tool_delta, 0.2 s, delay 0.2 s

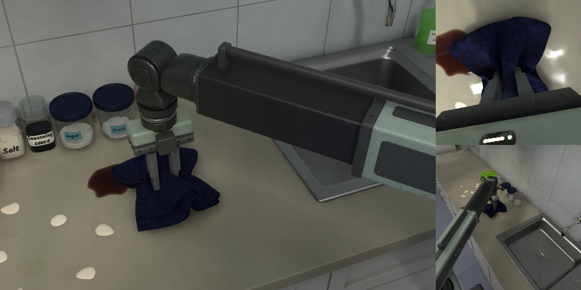R -100 741 772, 1 100 0, 93 -1 37, 27. Camera 1614, 0 65 76, 100 0 0

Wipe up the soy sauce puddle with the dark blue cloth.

R549455500501501500488
